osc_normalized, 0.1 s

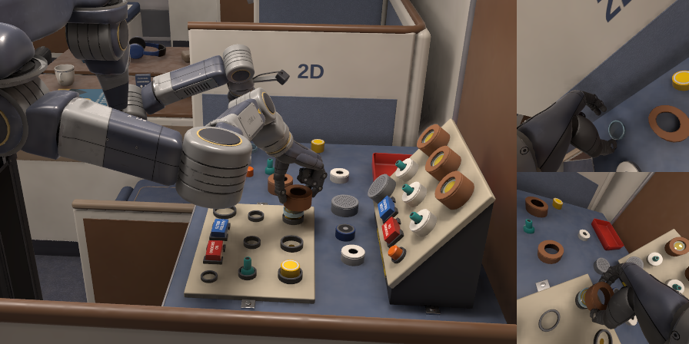R 487 129 81, 0 0 -100, 82 57 0, 50, tips 16 16 124, 24 80 125, 6 81 125, -10 43 56, -22 42 51. L 358 503 61, 0 -1 -100, 0 -100 1, 57, tips 15 -11 125, 23 -82 125, 6 -83 125, -10 -40 66, -21 -39 59. Base. Camera 489 -989 699, -6 89 -46, 100 7 0

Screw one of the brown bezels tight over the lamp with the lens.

[-0.006, 0.006, -0.017, 0.000, 0.000, 0.000, 0.28, 0.000, 0.000, 0.000, 0.000, 0.000, 0.000, 0.000, 0.000, 0.000, 0.000, 0.000, 0.000, 0.000, 0.000, 0.000, 0.001, 0.004, -0.003, 0.000, 0.000, 0.000, -0.20, 0.000, 0.000, 0.000, 0.000, 0.000, 0.000, 0.000, 0.000, 0.000, 0.000, 0.000, 0.000, 0.000, 0.000, 0.000, 0.000, 0.000, 0.000]
